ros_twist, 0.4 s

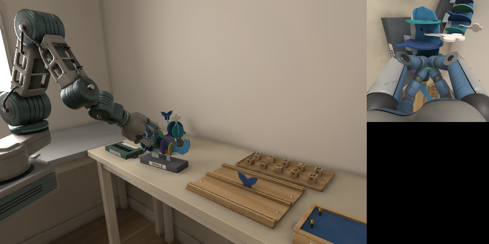R 455 -266 114, 75 -22 -62, 22 -81 55, 2, tips 0 -10 156, 10 0 156, 0 11 157, -11 0 156. Base. Camera -316 -695 383, 91 35 -24, 34 -94 -6

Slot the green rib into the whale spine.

twist: {linear: {x: 0.000, y: 0.000, z: -0.042}, angular: {x: 0.00, y: 0.00, z: 0.00}}
gripper: {position: 0.000}
thumb: {thumb_x: 0.000, thumb_y: 0.000, thumb_z: 0.000}
index: {index_x: 0.000, index_y: 0.000, index_z: 0.000}
middle: {middle_x: 0.000, middle_y: 0.000, middle_z: 0.000}
ring: {ring_x: 0.000, ring_y: 0.000, ring_z: 0.000}
cmd_vel: {linear: {x: 0.000, y: 0.000}, angular: {z: 0.000}}
